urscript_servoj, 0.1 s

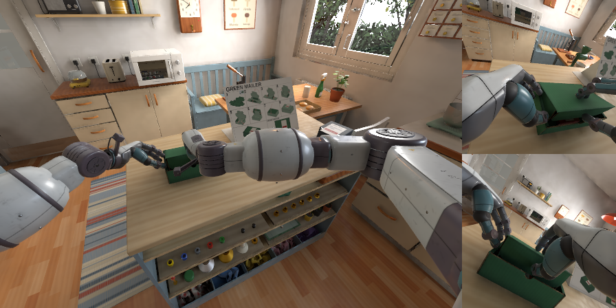R joints 97 44 -87 116 6 -67 84, 799 -67 112, 53 5 -85, 85 8 53, 36, tips 21 29 153, 30 86 155, 5 86 155. L joints 83 44 -64 97 62 -42 72, 826 57 84, 1 -73 -69, -99 -8 7, 47, tips 24 -25 153, 31 -93 154, 6 -93 154. Torso joints 460. Base. Head -19 38. Camera 205 -28 551, 75 -26 -61, -33 -95 0
servoj([1.7006, 0.7619, -1.5222, 2.0179, 0.1058, -1.1778, 1.4703]) # right
rq_move(178) # right
set_thumb([0.021, 0.029, 0.153]) # right
set_index([0.030, 0.086, 0.155]) # right
set_middle([0.005, 0.086, 0.155]) # right
servoj([1.4473, 0.7722, -1.1105, 1.6998, 1.0766, -0.7291, 1.2516]) # left
rq_move(154) # left
set_thumb([0.024, -0.025, 0.153]) # left
set_index([0.031, -0.093, 0.154]) # left
set_middle([0.006, -0.093, 0.154]) # left
set_torso([0.460])
set_base([0.000, 0.000, 0.0000])
set_head([-0.3315, 0.6607])

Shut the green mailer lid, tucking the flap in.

servoj([1.6992, 0.7580, -1.5230, 2.0061, 0.1127, -1.1710, 1.4679]) # right
rq_move(181) # right
set_thumb([0.022, 0.031, 0.153]) # right
servoj([1.4404, 0.7635, -1.1179, 1.6926, 1.0565, -0.7337, 1.2637]) # left
rq_move(150) # left
set_thumb([0.021, -0.023, 0.153]) # left
set_index([0.030, -0.093, 0.154]) # left
set_middle([0.006, -0.092, 0.154]) # left
set_head([-0.3303, 0.6610])
